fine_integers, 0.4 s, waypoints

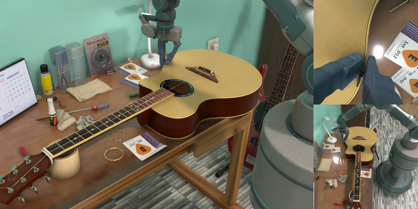R 687 -36 88, 1 0 -100, 88 48 1, 6. Camera -293 861 786, 62 -55 -56, -66 -76 1
68671,-3606,8809,15974,26967,24,590

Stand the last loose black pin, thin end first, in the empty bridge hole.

68619,-3652,9122,16018,26955,0,215
